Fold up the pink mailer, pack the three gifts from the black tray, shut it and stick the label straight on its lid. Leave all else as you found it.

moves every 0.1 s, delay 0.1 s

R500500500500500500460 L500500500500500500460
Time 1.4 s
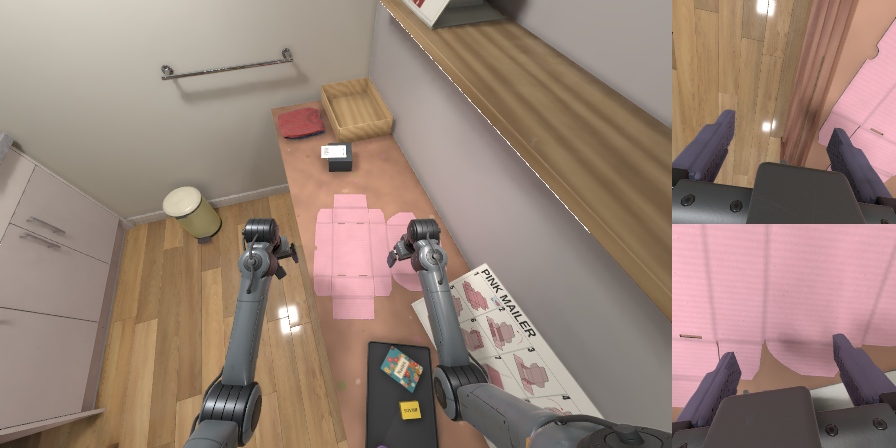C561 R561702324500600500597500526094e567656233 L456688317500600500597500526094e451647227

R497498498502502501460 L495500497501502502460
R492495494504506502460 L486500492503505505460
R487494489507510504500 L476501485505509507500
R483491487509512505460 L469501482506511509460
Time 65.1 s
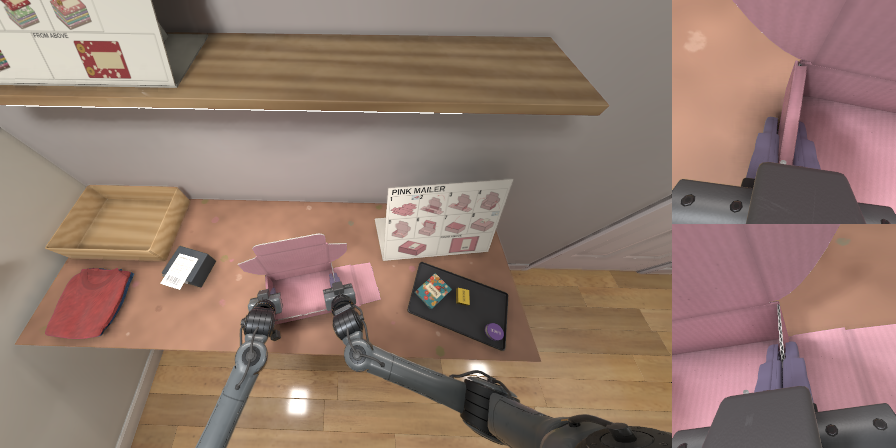C560 R497708316481557580597501523006e578652229 L441714304487581558598501521014e429651186

L499511499505499503500
L499512499505499503500
L499513499
L499513499504499502500
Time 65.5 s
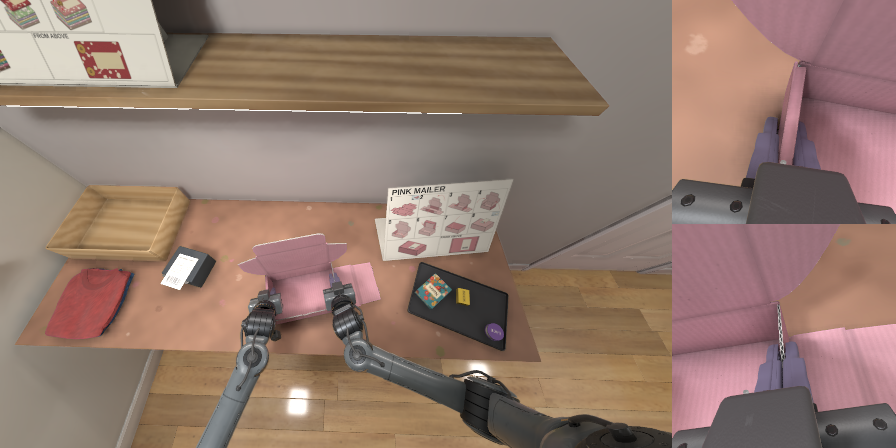C560 R497708316481557580597501523006e578652229 L441714304486579559598502521015e429651185

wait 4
R501500498
hold
hold
R501501498 L500509499498499500500
R501502497 L502506499491499499500
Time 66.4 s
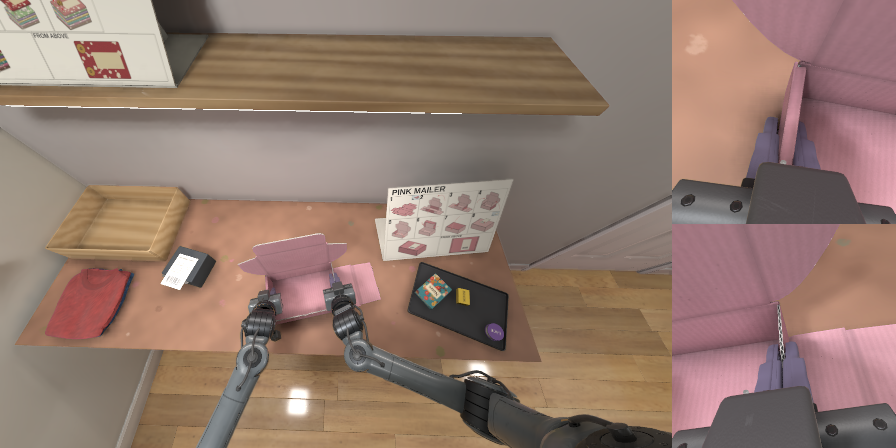C560 R497707316481557580597501523006e578652229 L441714304486579559598502521014e429651185

R501503497 L502505498486499498500
R501505497 L502505497483499498500
R501506496 L502504494480499497500
R501507496 L502503493479498497500
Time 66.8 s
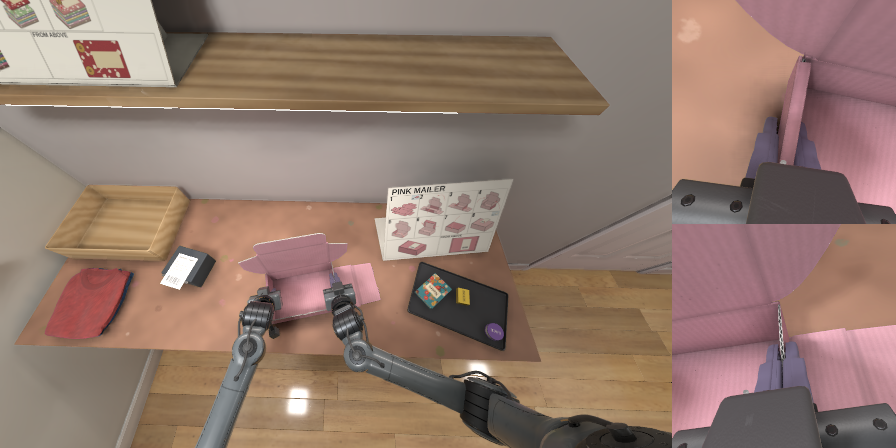C560 R497707316481557580598502522006e577652229 L442715303489588546598501521015e433652189

R500508496 L503503492481498497500
R500509496 L503503492482499497500
R500510496 L503502493484499498500
L502501494486499498500
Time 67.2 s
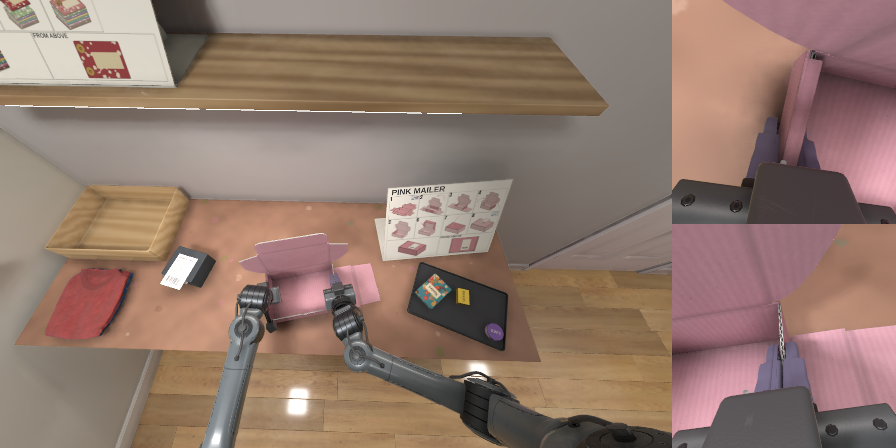C560 R497707316481556580598502522006e577652229 L442716300494598521598501521015e441653198

L502501496491499499500
hold
hold
L501500499498499500490
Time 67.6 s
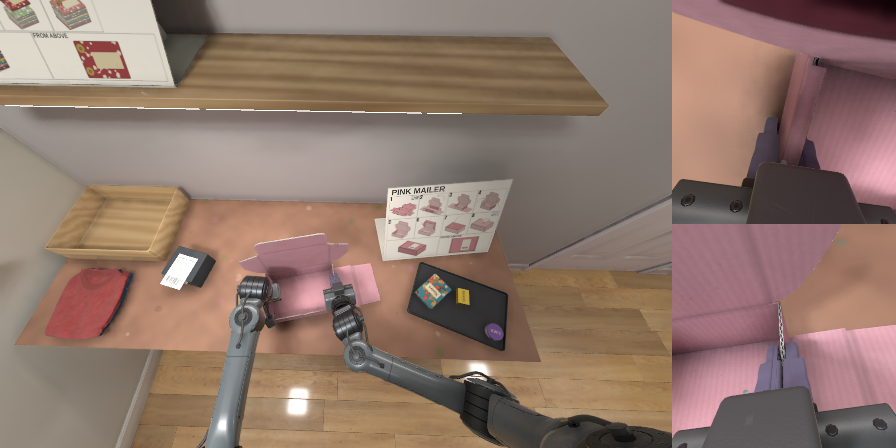C560 R497708316481556580598502521006e577652229 L443716298496599510598502521014e444652203

hold
hold
hold
hold
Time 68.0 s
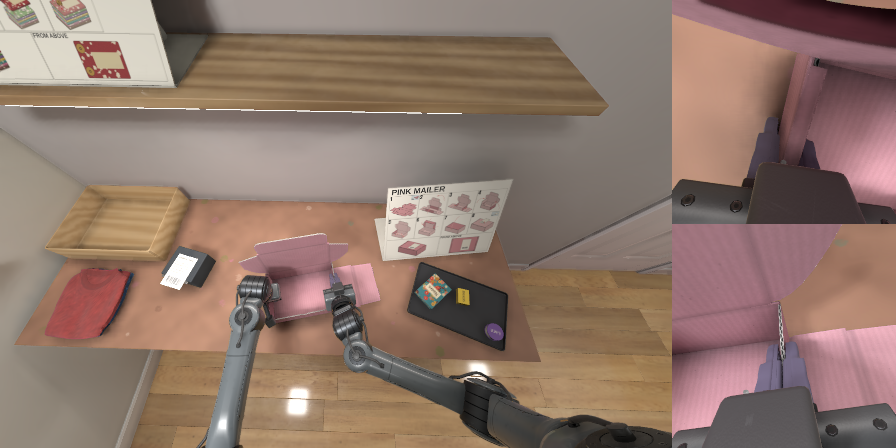C560 R497707316481556580598502521006e577652229 L443716298496600509598502521014e444652203

hold
hold
L500500502505499502508
L499499505511499503500
L498498509518498504500
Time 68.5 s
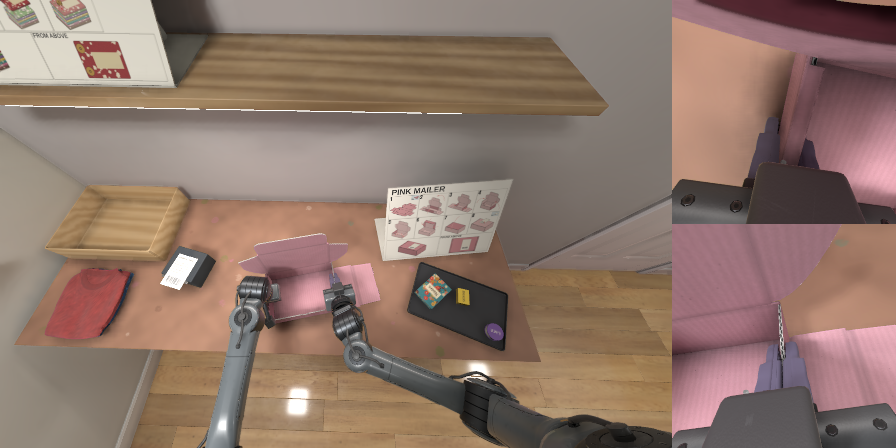C560 R497708316481556580598502522006e577652229 L442717298496599511598502520013e444652203

L498497510522498505500
L498496510523498506500
L498497507521499505508
L499497506520499505500
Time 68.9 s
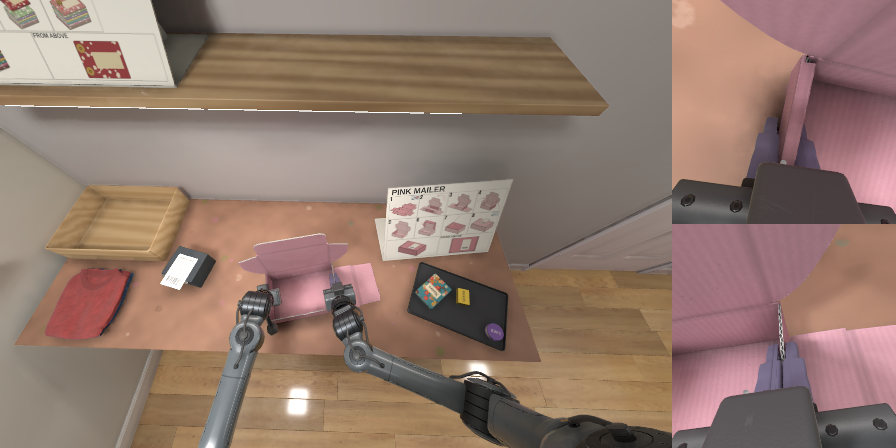C560 R497707316481556580598502522006e577652229 L442715302491592538598501521015e437653193

L499497505518499505500
L500497503515499504500e482496490
L500498500511499503500
L500502498507499502500
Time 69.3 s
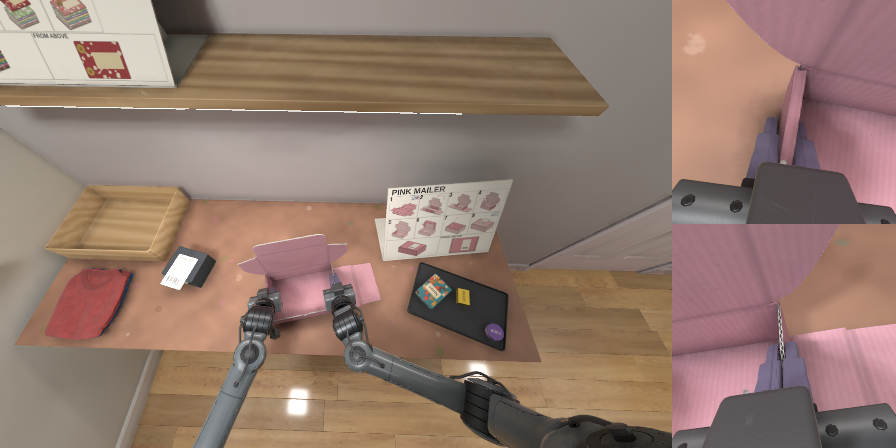C560 R497708316480556580597502522006e577652229 L441713304487580558598501521014e428651187

L501506497504500502500
L501510496503500502500
L501513496
L501515495503500501500
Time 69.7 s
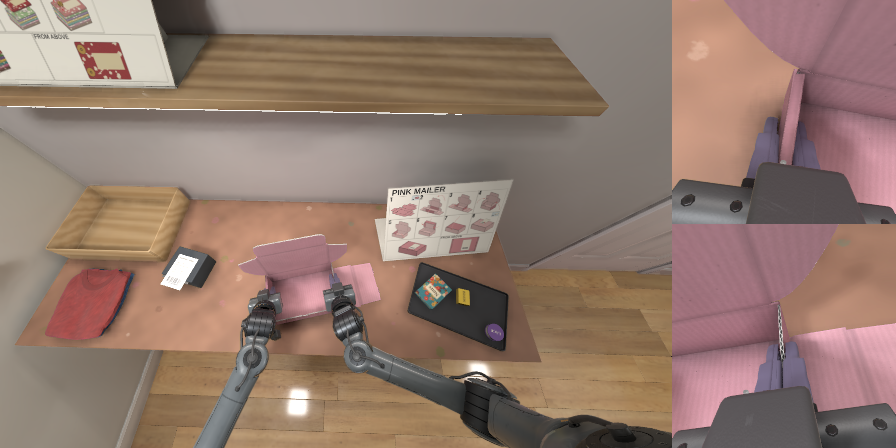C560 R497708316480556580597502522006e578652228 L441713305485578561598501522015e427651186

L501516495504500501500
L501517495
L501518494504500502500
hold
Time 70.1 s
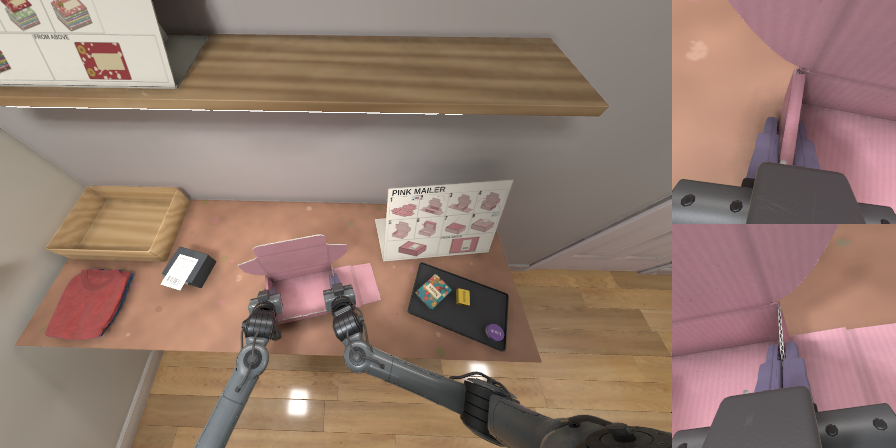C560 R497708316481556580598502522006e578652228 L441713305486577563598501522014e427651185

L501519494
hold
hold
L501519494
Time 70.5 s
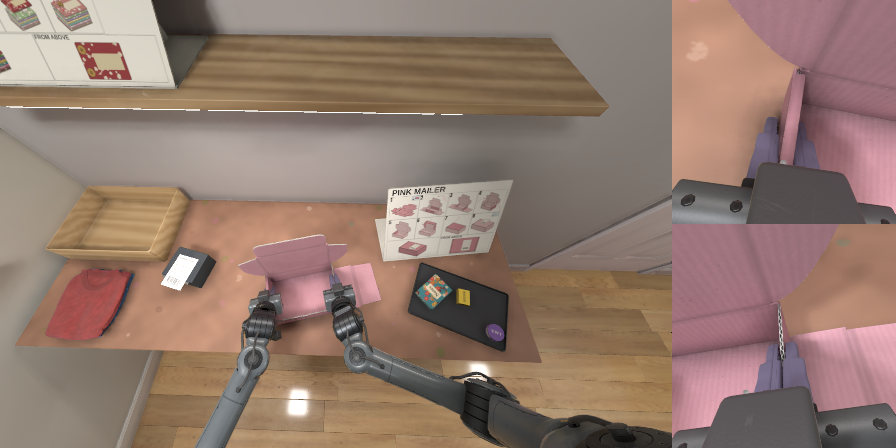C560 R497708316481556580598502522006e578652228 L441713305485576563598501522014e427651185

hold
hold
R502501497500500500500
hold
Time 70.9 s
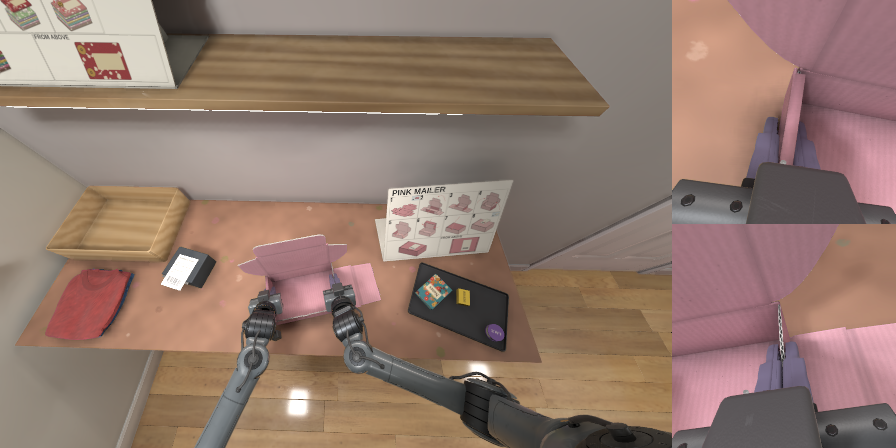C560 R497708316481556580598502522006e578652228 L441714305485577562598501522014e427651185

L501519494504500502500
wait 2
R501501497500500500510 L501519494504500502490
R501501497500500500509
hold
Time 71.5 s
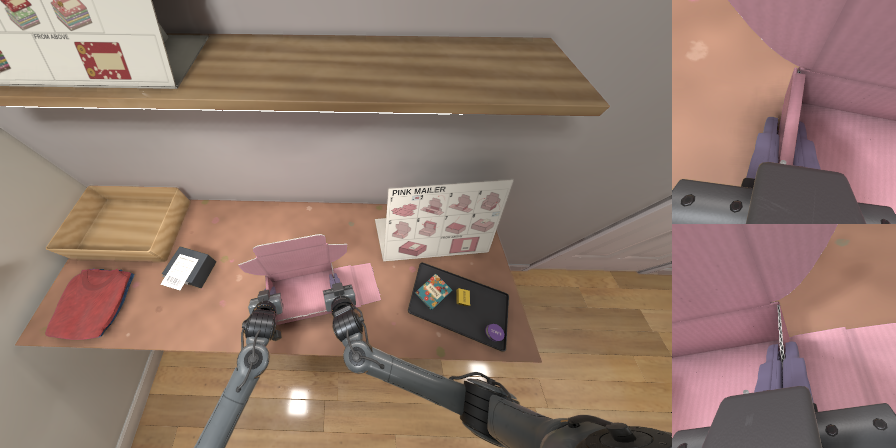C560 R497708316481556580598502521006e577652228 L441713305485577562598501522014e427651185

hold
hold
hold
R503498495499499499500 L501517494
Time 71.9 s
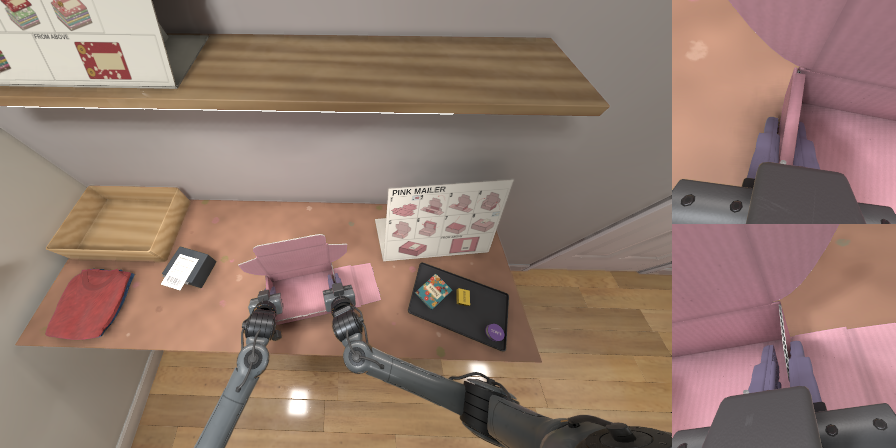C560 R496707316481556580598502522015e577652228 L441713305485577562598501522013e427651185

R505492489497499498500 L501515494
R507485485496499498500 L501513494
R508478484495500498500 L501511494
R513480488493500498500 L501510494
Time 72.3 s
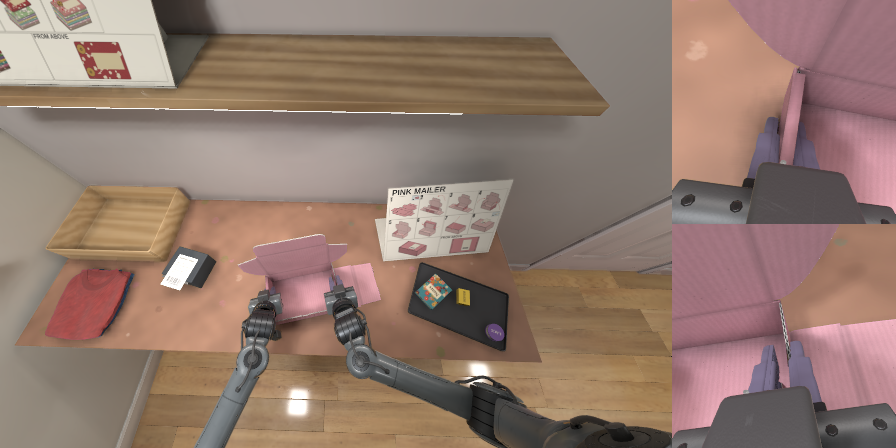C560 R498702312481560578597501523015e580652227 L441713305486577562598501522013e427651185

R520489492491500498500
R531496496489501497500
R539499498486501496500
R542503500484500496500
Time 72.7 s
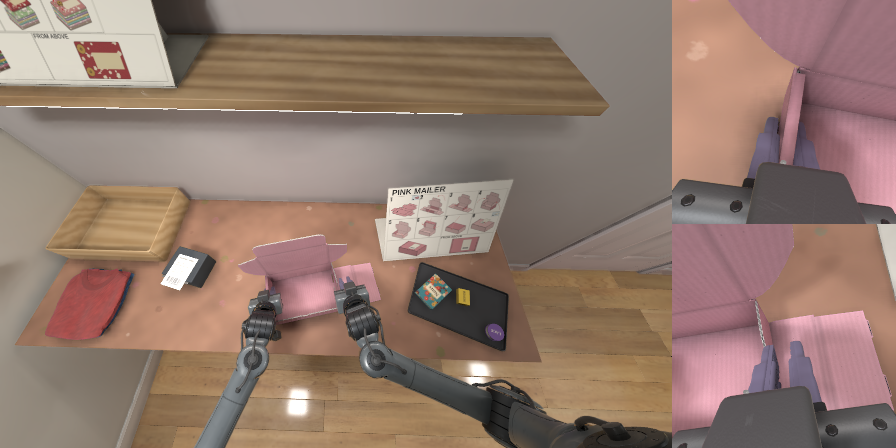C560 R508697309484572568598501522015e587651225 L441713305485576563598501522013e427651185

R541506503483500496500
R538512506483500496500
R536517511483500496500
R535522513483500496500
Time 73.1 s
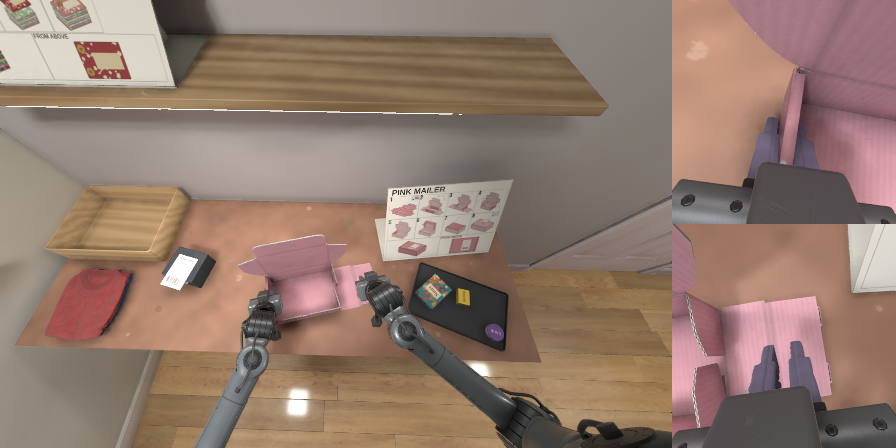C560 R526700312489587548598500522015e593649219 L441713305485576563598501522013e427651185

R534523514484500496500
R530521513485500496500
R525518511487500496500
R517512507492500497500 L501510495
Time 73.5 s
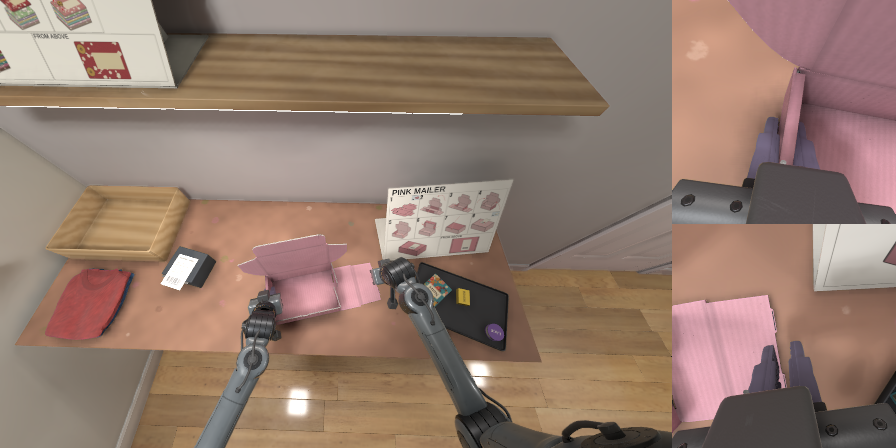C560 R539710318494596525598501522015e574653217 L441713305485577563598501522013e427651185

hold
R503501499499500500500
hold
hold
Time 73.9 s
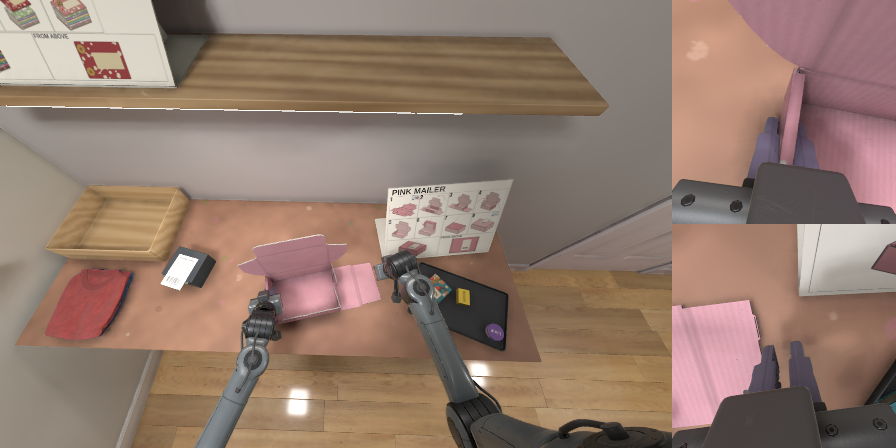C560 R542712320495598520598500522015e570653221 L441713305485576563598501522013e427651185

R501501498
hold
hold
R501502497
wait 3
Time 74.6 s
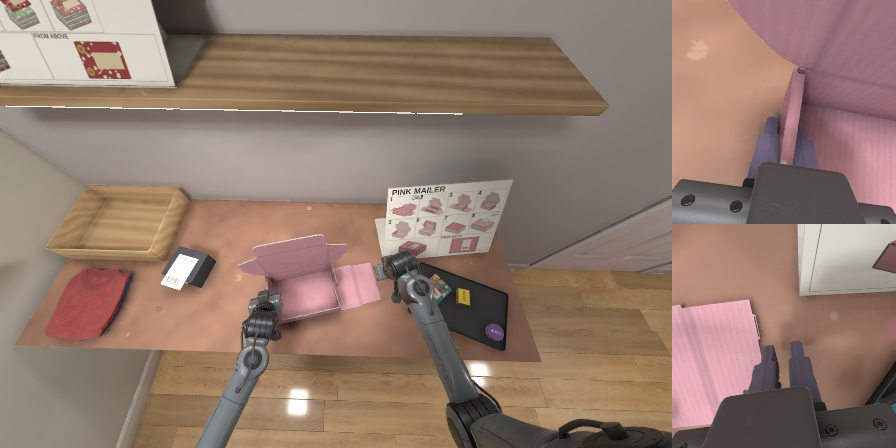C560 R542712320495598521598500522015e570653221 L441713305485577563598501522013e427651185

R495510497500501500486
R490518497
R493517497
R498511498
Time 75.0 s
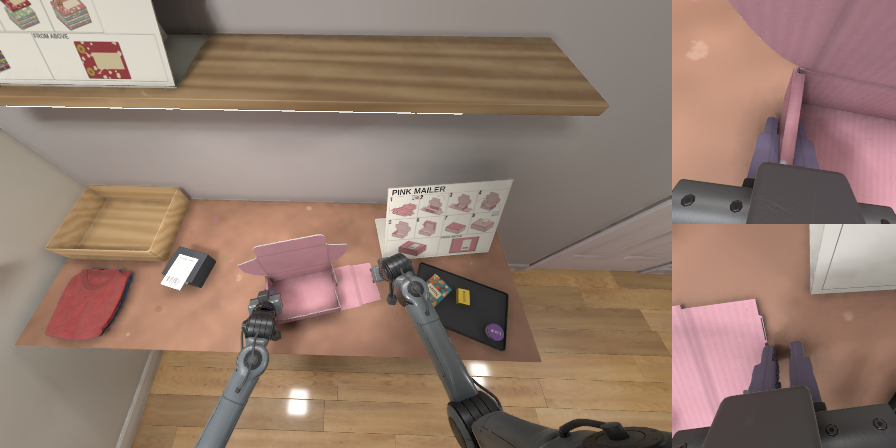C560 R539717319495598521598500521015e571653222 L441713305485577563598501522013e427651185

R498505498
R498504498 L501510496504500502500
R500504498
R498503498
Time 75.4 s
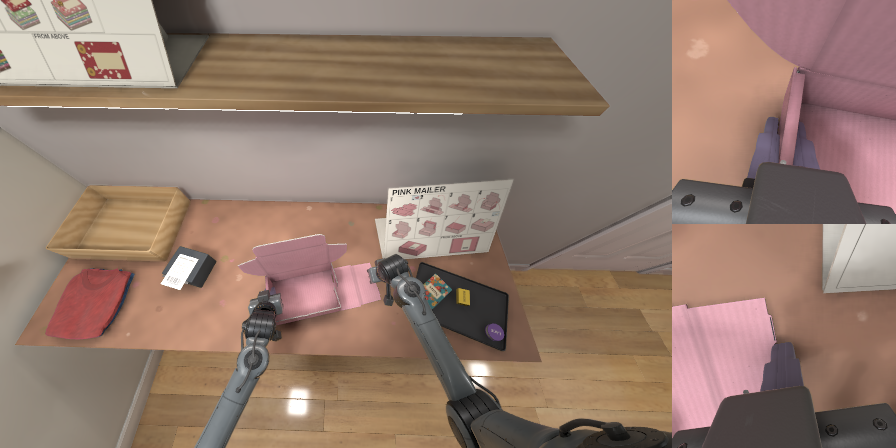C560 R537718319495598520598501521000e571653223 L441714304485577562598501522013e427651185

R497498498501500500500
R497493497503500501500
R496488497508500502500
R494485497512499504500
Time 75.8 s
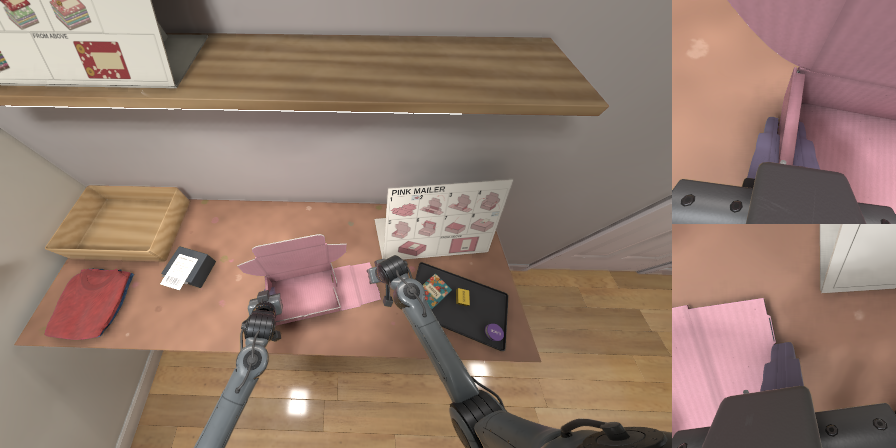C560 R537716319495597524598500520000e572653222 L441713304485577562598501522013e427651185

R491482496512500509500
R488481495510500515500
R485483495507500518500
R484486495505501518500e455496476
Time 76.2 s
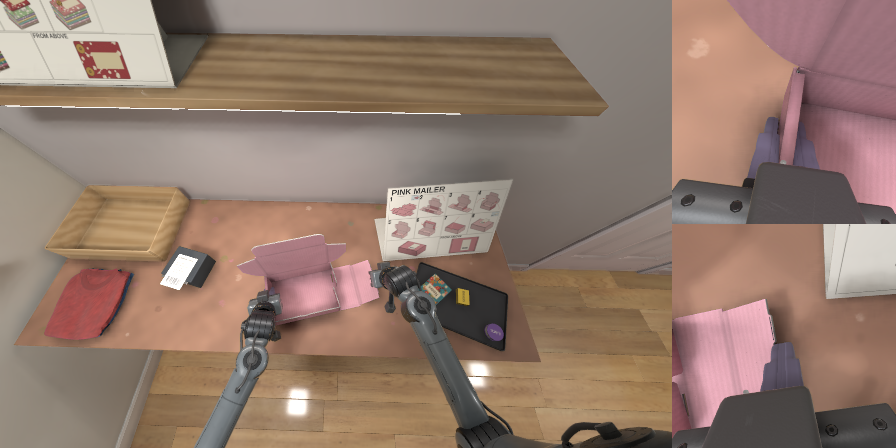C560 R534708319482590540597511521000e572652212 L441713304485577562598501522013e427651185

R483491495503502519500e461496489
R482495496501501520500e476498500
R480499497501501520500e494501507
R481504498500502519500e509503508
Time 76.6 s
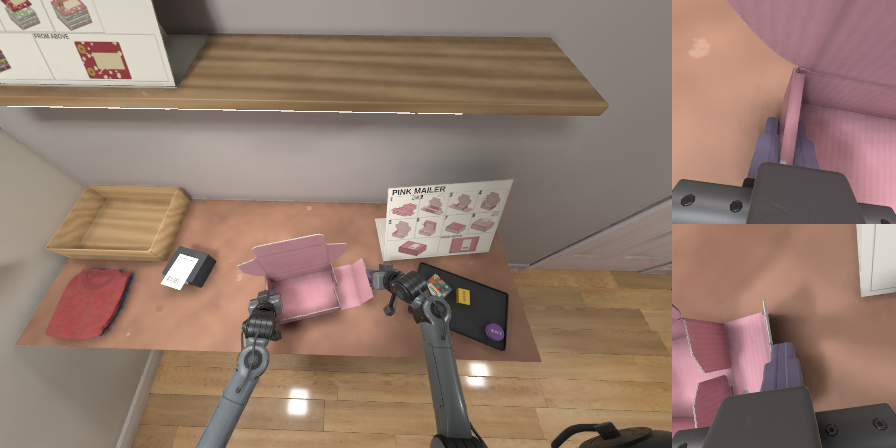C560 R527704318459580544591536520000e557651207 L441714304485577562597501522013e427651185

R486515499500502517500e515503509
R492523502501502515500
R495524502503503510500
R497520501504503505500
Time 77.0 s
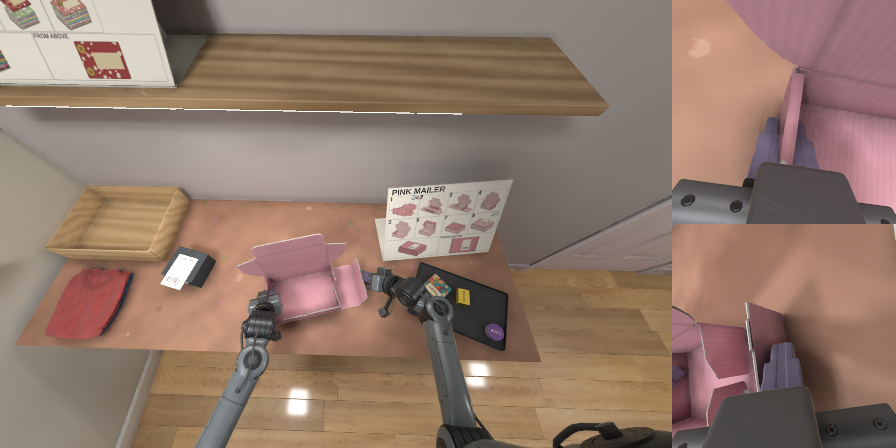C560 R522711319443567547581557517000e561652210 L441714304485577562597501523013e427651185

R497506500501502508500
R495490500498501514500
R492482499497500516500
R491482497497499515500
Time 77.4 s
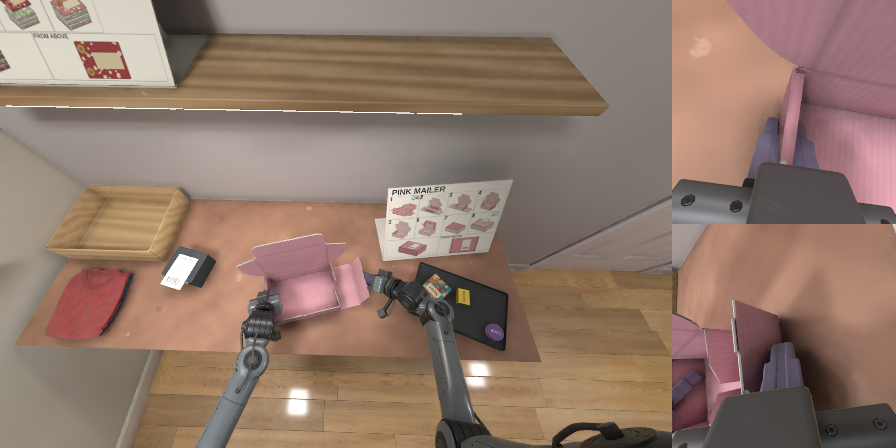C560 R521711319435557549571568515000e561652212 L441714304485577562597501523013e427651185

R494489497498499510500
R497497498499500504500
R499500499
hold
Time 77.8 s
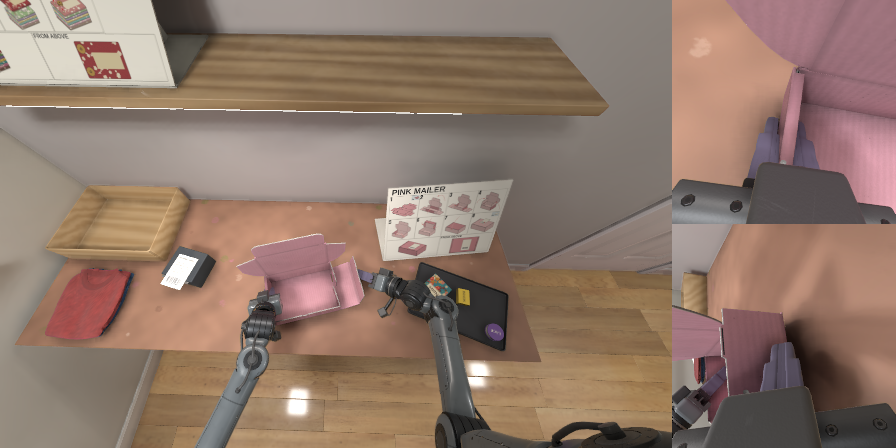C560 R519707319428550548563577513000e562653214 L441714304485577562597501523013e427651185

R500501499500500500540
R500501499500500500540
R500501499500500499540
R499501499500500499540
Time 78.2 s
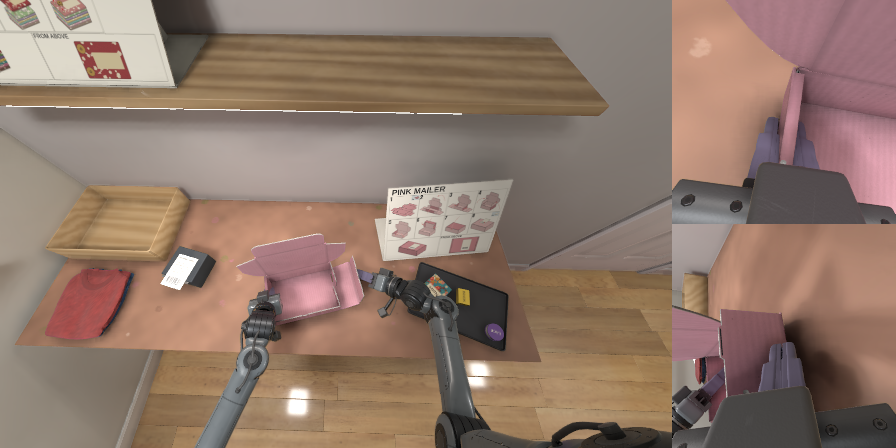C560 R519707319428550548562577513007e562653214 L441714304485577562597501523013e427651185

R499501499500500500540
R500501499500500500533
hold
hold
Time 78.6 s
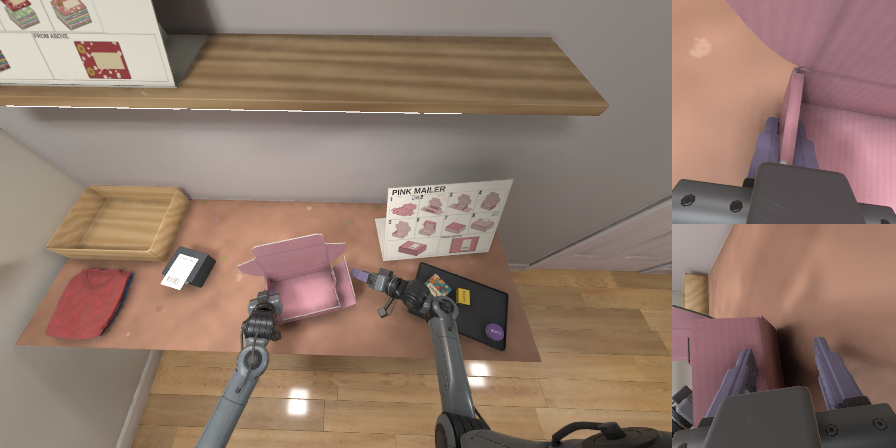C560 R519707319428550548562577513062e562653214 L441714304485577562597501523013e427651185

R499500499
R489498497
R479496495
R474493494500500498500
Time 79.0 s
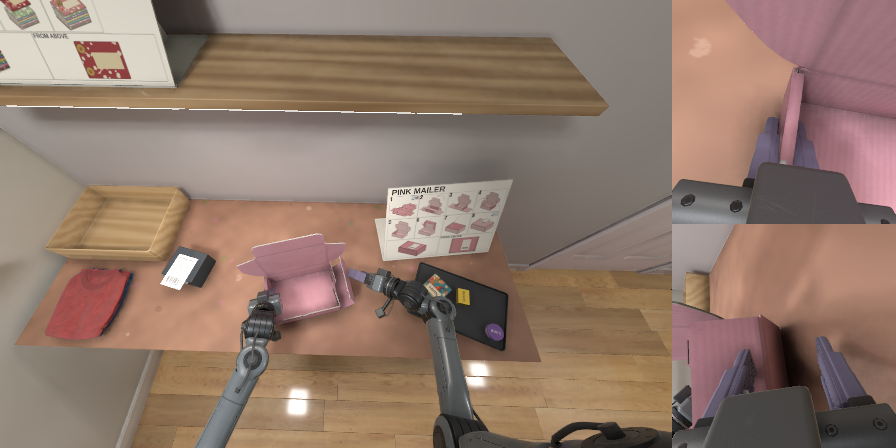C560 R515706318427550548562577513062e561653213 L441714304485577562597501523013e427651185

R475490494501500495500e495498487
R474491494502499489500e505498485
R476492494502499483500e502498485
R477495494502499482500
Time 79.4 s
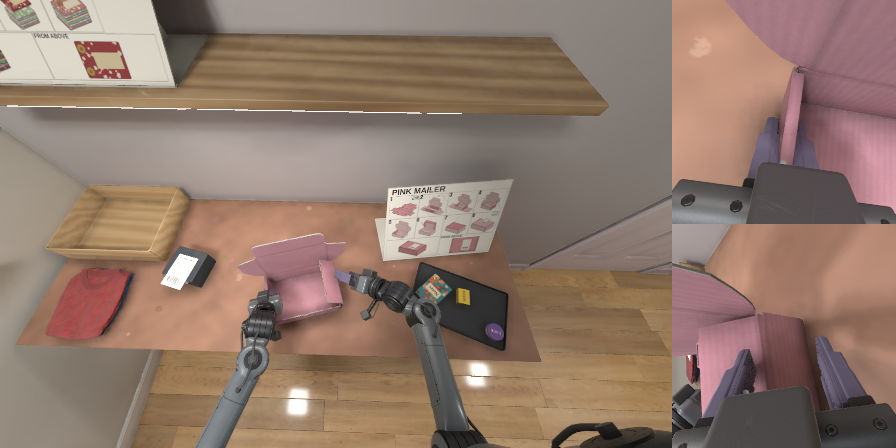C560 R504701316433557548570570516062e559652208 L441714304485577562597501523013e427651185

R478498494502499482500
R480504494502498482500
R487510495502498481500
R493517496502499481500
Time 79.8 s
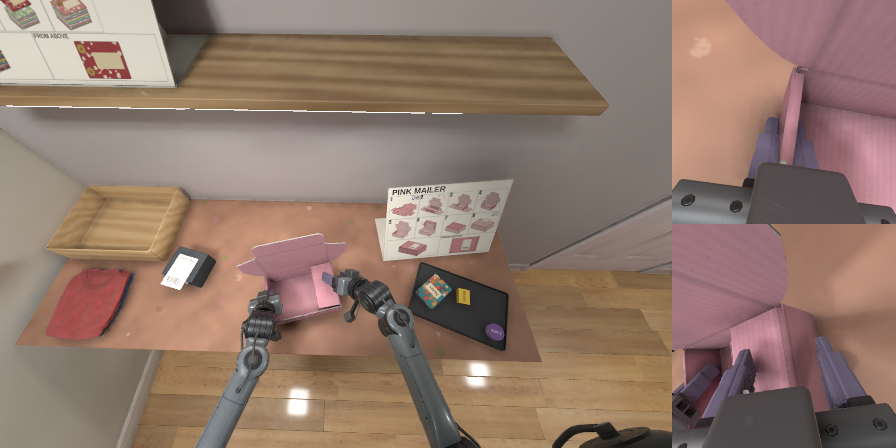C560 R496701314449571549585549519062e556651204 L441713304485577562597501523013e427651185

R497519497502500482500
R501513498501500488500
hold
R502502498
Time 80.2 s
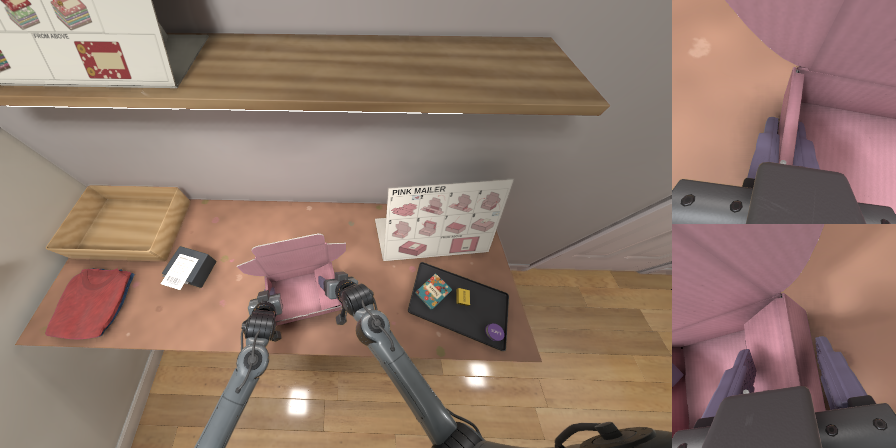C560 R494706314464579550593530520062e560652209 L441713304485577562597501522013e427651185

hold
R502502498500500499460
R504508499500500495460
R508517500501499489460
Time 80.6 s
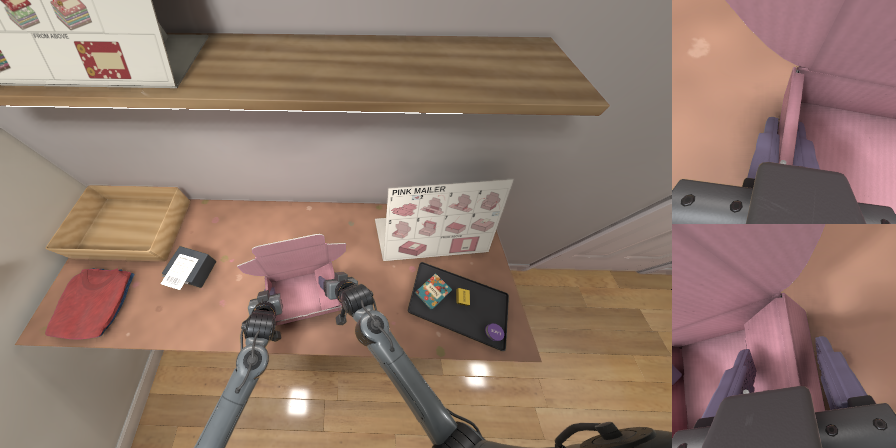C560 R494707314465579550594529520062e560652209 L441713304485577562598501522013e427651185

R509519501502499484500
R510515501502500482460
R508509501502500484473
R509506502502501487500
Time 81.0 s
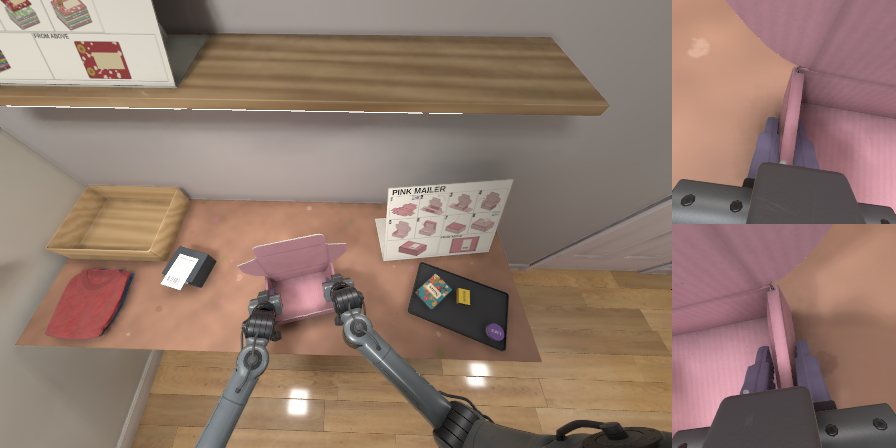C560 R496712314482583552597507522025e563653217 L441713304485577562598501522013e427651185

R509506502502501489500
R510505503502501489500
R510505503502501492500
R509505504503501497500
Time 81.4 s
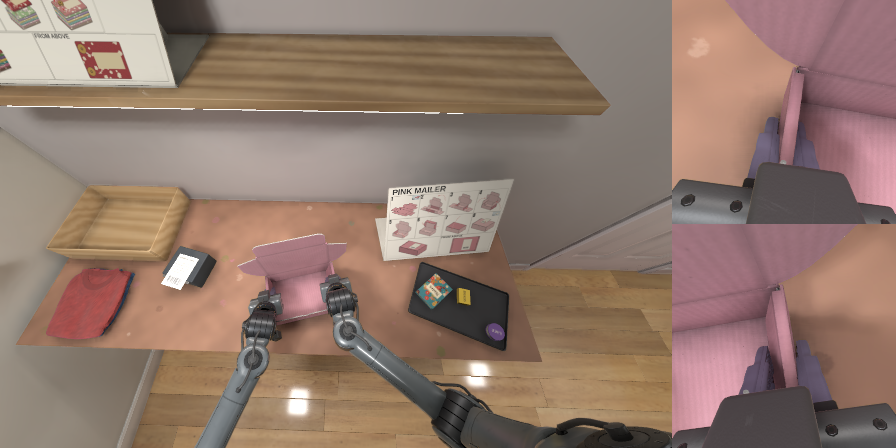C560 R496712314489583554597499522025e563653223 L441713304485577562598501522013e427651185

R508506504503502497500
R507506504503502496500
hold
R506506503
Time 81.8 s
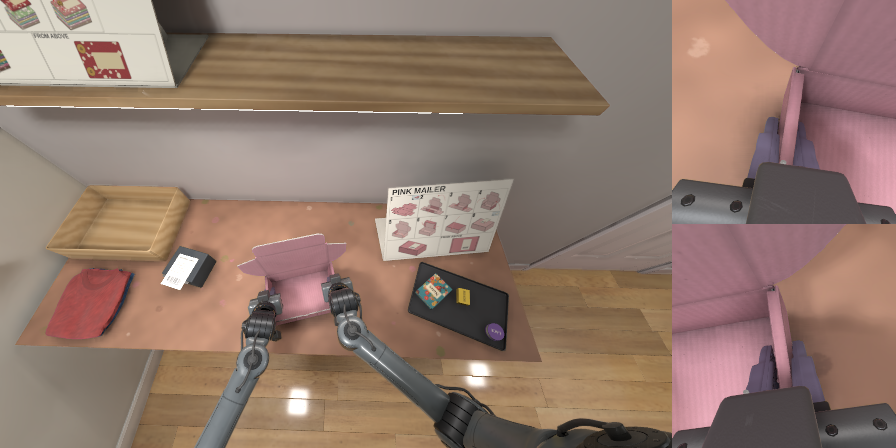C560 R496712315486583554597501523018e564653221 L441713304485577562598501522013e427651185

hold
R506505502501502494500
R506504501499502491500
R506504500497502490500
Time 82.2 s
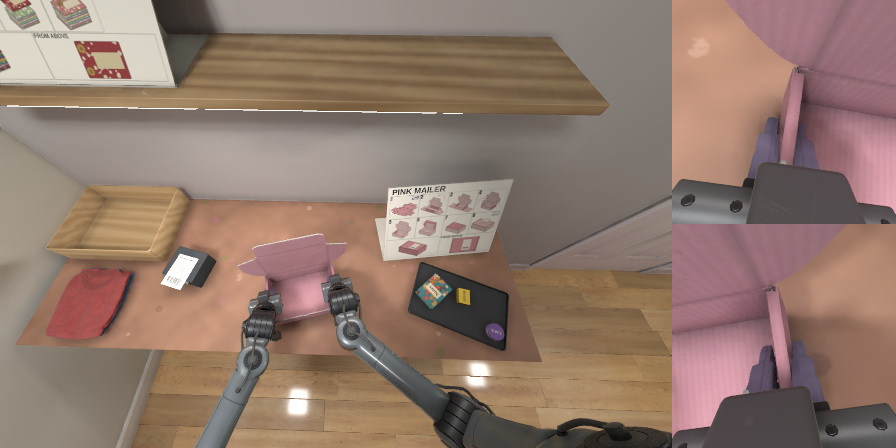C560 R497712315487583555598500522018e564653221 L441713304485577562598501522013e427651185

R506504498495501491500
R505503500498501494500
R503500502504501498500
R501498504506500499500
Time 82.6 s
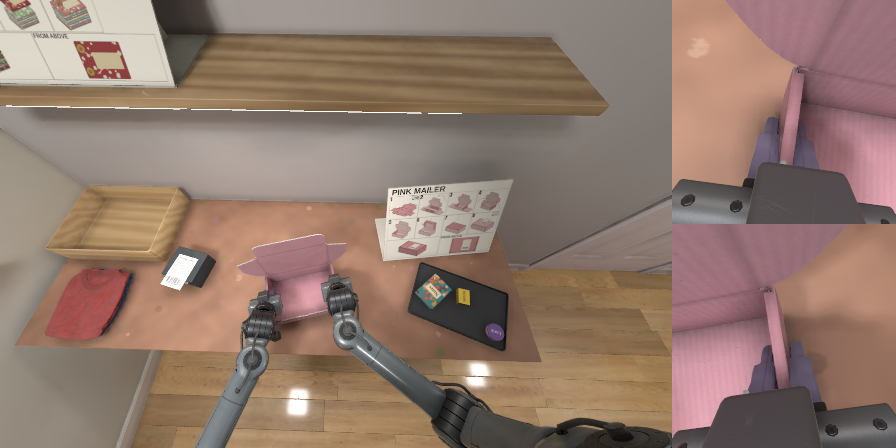C560 R497712315490583554598497521014e563653223 L441713304485577562598501522013e427651185

R500498503504501499494
R501499502502501499500
hold
R501499501502501499504
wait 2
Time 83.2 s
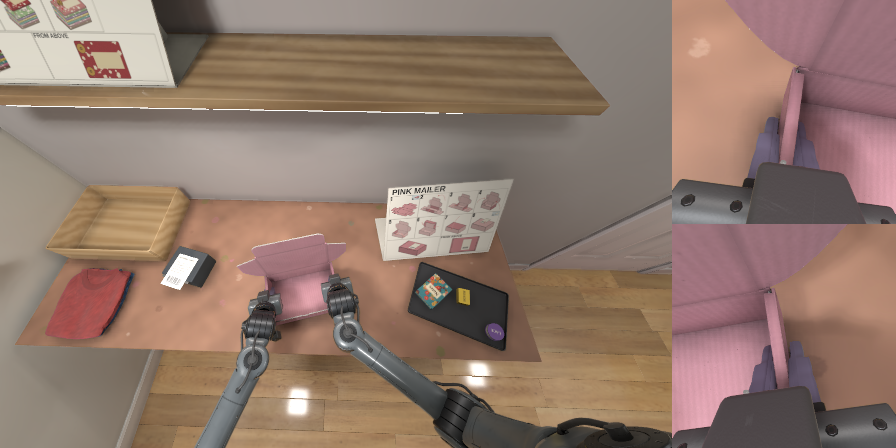C560 R497711315490582557598497522013e564653223 L441713304485577562597501522013e427651185

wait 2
R501501501502501500508
R501503502502501501500
R501504501502501502500
R501506501503501502500
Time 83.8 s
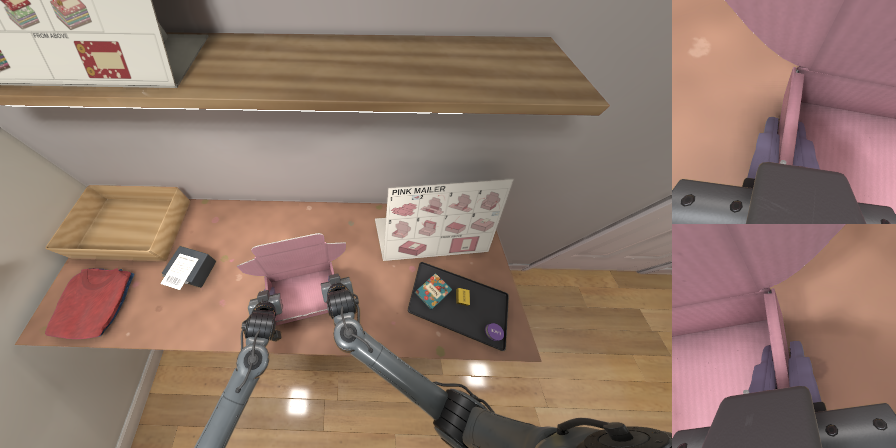C560 R497712316489581558598497522014e564653223 L441713304485577562597501523013e427651185

R501508501503501501500
R501509501503501501500
R501510501
R502512500502501500500
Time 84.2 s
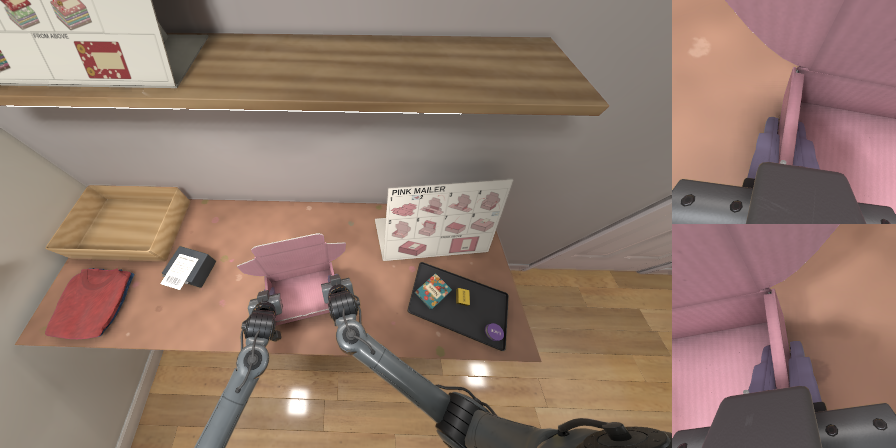C560 R497712316487578561598499522014e565653221 L441714304485577562597501523013e427651185

R502513499502501500500
R502514498
R502516498502501500500
R502516498503501500500
